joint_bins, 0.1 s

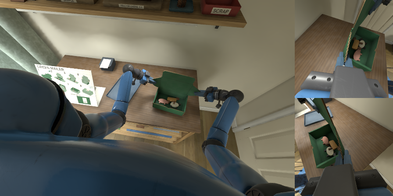R joints 14 21 83 50 -93 -77, 609 -167 161, 27 72 -63, 94 -33 3, 6. L joints 11 17 88 50 -90 -73, 602 148 160, 31 -71 -63, -93 -37 -3, 6. Torso joints 765. Base. Camera 94 22 833, 46 17 -87, 33 -94 0

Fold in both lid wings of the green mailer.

126 120 139 124 138 140 0 125 121 138 122 137 141 0 128 128 128 128
